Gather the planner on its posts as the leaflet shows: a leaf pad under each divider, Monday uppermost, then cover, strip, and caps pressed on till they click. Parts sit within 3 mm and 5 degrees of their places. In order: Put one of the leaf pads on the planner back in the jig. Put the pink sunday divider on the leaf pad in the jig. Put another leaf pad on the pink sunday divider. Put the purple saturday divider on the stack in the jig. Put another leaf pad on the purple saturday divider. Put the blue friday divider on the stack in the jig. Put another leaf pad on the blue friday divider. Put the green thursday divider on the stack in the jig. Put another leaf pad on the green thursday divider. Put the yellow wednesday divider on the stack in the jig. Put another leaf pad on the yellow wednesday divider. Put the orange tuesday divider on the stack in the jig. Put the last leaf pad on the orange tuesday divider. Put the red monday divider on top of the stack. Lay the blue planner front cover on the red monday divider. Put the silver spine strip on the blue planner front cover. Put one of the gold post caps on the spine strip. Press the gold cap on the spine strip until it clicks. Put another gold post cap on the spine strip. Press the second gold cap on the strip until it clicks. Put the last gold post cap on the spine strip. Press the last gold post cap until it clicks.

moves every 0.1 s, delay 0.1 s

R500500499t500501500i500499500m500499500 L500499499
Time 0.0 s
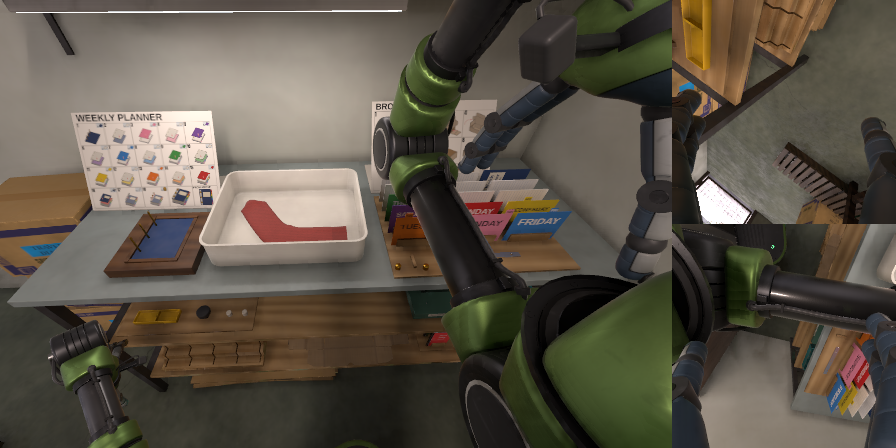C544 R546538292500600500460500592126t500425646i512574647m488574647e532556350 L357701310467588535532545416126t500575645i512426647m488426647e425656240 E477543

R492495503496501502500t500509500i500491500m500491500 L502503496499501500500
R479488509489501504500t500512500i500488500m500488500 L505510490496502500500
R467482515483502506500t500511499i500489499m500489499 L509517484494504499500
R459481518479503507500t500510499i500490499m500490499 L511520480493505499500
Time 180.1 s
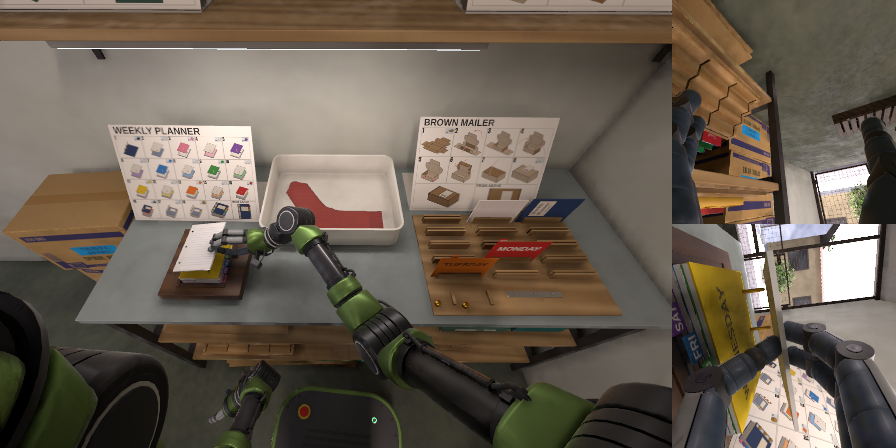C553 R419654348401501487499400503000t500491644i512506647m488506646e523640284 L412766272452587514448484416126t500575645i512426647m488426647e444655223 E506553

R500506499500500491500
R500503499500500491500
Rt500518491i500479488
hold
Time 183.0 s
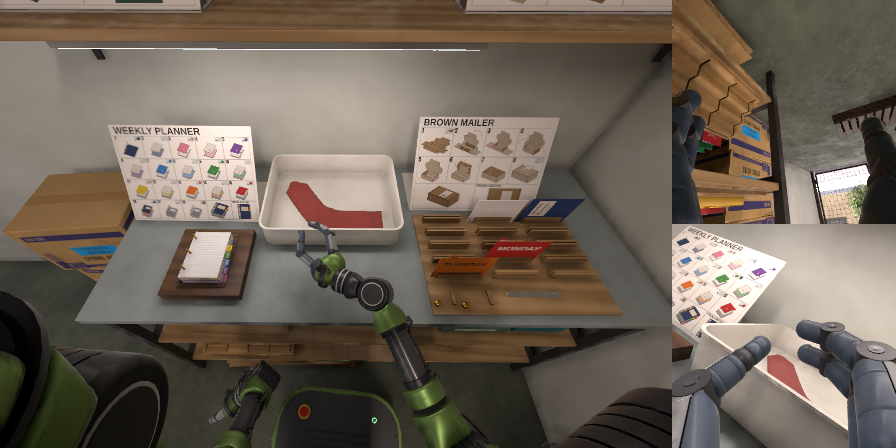C553 R483644354456481588583453531021t500480645i512518647m488518647e557658233 L411766272452587514448484416126t500575645i512426647m488426647e444655223 E506553

R545494501481524515500
R545494501482524516500
R546495501482524516500
R547495501482524516500
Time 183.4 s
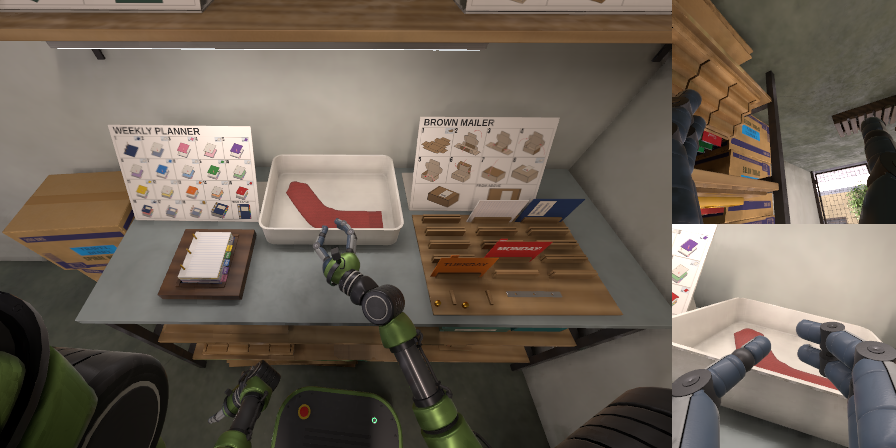C553 R499643355484497599595474515021t500480645i512518647m488518647e561658226 L411766272452587514448484416126t500575645i512426647m488426647e443655223 E506553

R547496500482524516500
R548497499482525517500
R549498498482525517500
R549498497482525517500
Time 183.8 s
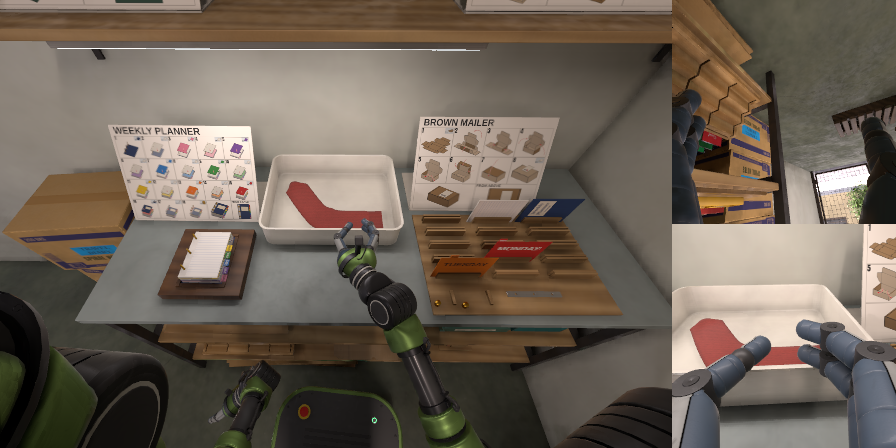C553 R515642356510517598599493491021t500480645i512518647m488518647e561657224 L411766272452587514448484416126t500575645i512426647m488426647e443655223 E506553

R550499497482525517500
R550499495483525517500
R551499494483525518500
R552499492483525518500
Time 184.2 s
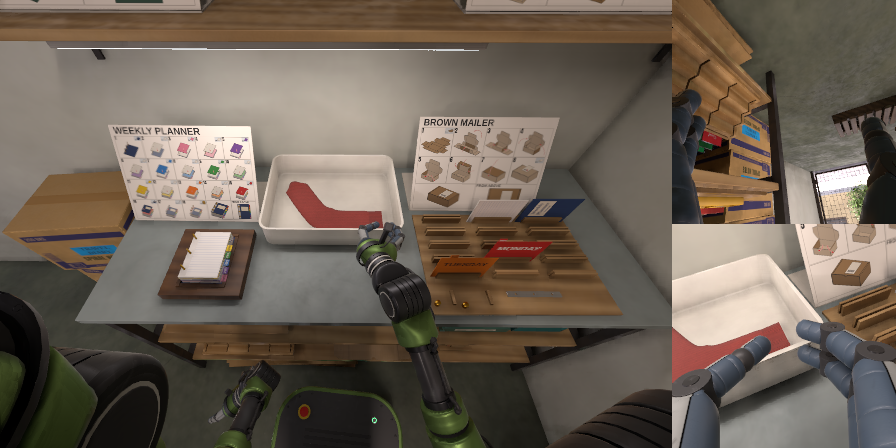C553 R532642354530540586593508464021t500480645i512518647m488518647e559658227 L411766272452587514448484416126t500575645i512426647m488426647e443655223 E506553

R552498491483524518500
R553498489483524517500
R553497488483524517500
R553497486483524518500
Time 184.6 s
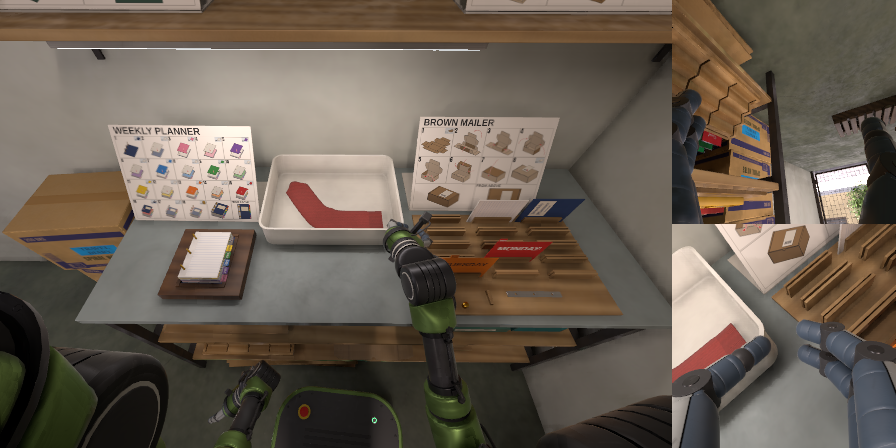C553 R550642351540563567577517438021t500480645i512518647m488518647e556659233 L411766272452587514448484416126t500575645i512426647m488426647e443655223 E506553

R553496485484524518500
R552496483484524518500
R550497483484524518500
R546498483484524518500
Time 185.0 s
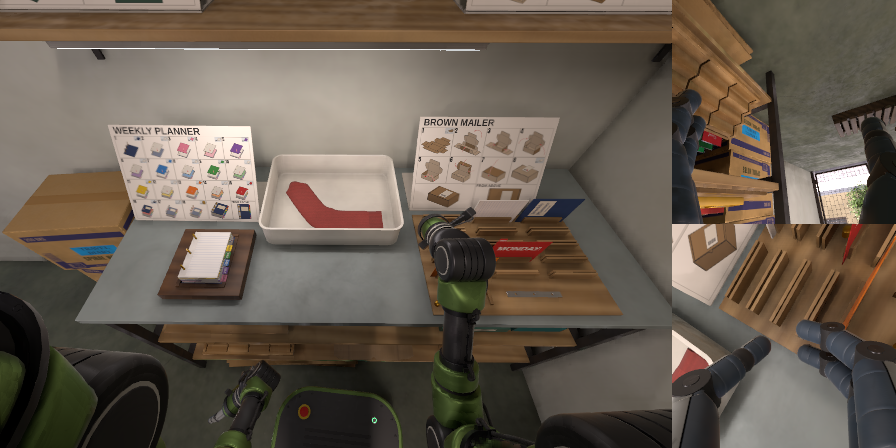C553 R568642346540582542553517417021t500480645i512518647m488518647e555658245 L411766272452587514448484416126t500575645i512426647m488426647e443655223 E506553

R542501485485524518500
R535504487486524518500
R528507489487524517500
R519509493489522515500
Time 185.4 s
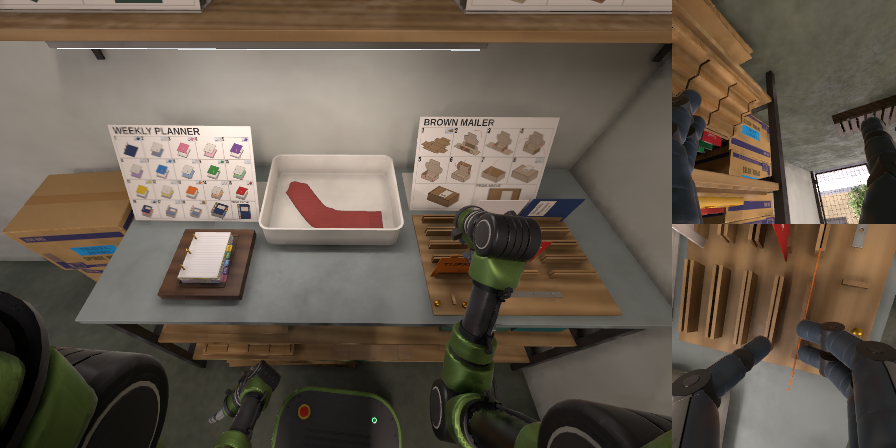C553 R582643340529594517525510404021t500480645i512518647m488518647e559656258 L411766272452587514448484416126t500575645i512426647m488426647e443655223 E506553

R512509496491519513500
R506507498494512508500
R502503498497506504500
hold
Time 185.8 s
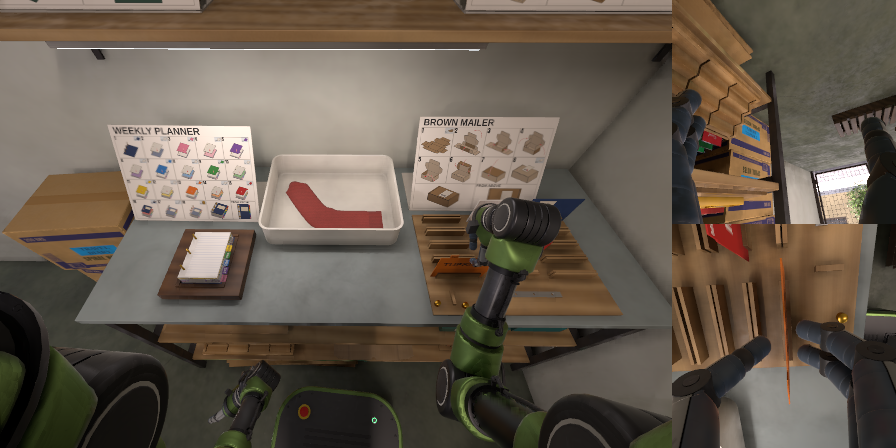C553 R587646338515599501501500400021t500480645i512518647m488518647e563654264 L411766272452587514448484416126t500575645i512426647m488426647e443655223 E506553

hold
hold
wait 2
R500508499501500500500t500503500i500496500m500495500
R501516499t500504500i500495500
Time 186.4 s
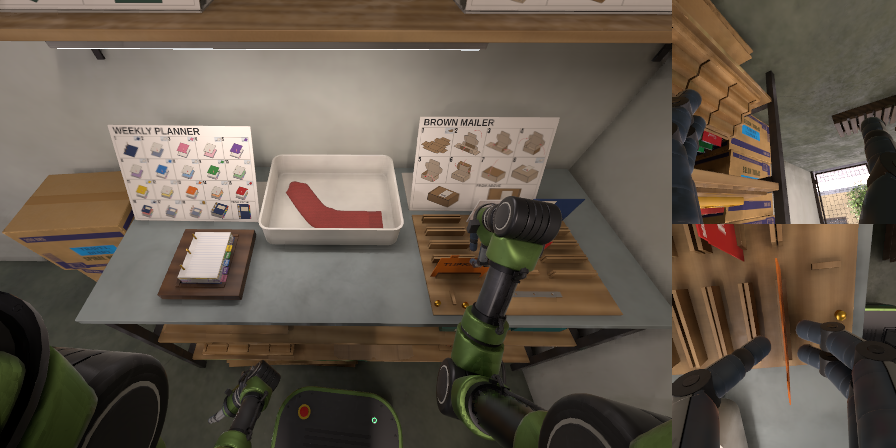C553 R587646338514599500500500400021t500480645i512518647m488518647e563654264 L411766272452587514448484416126t500575645i512426647m488426647e443655223 E506553

R501520499501501500500t500504500i500495500m500495500
R500517499t500504500i500495500m500494500
R500511500t500504500i500495500m500495500
R499507500t500504500i500495500m500494500
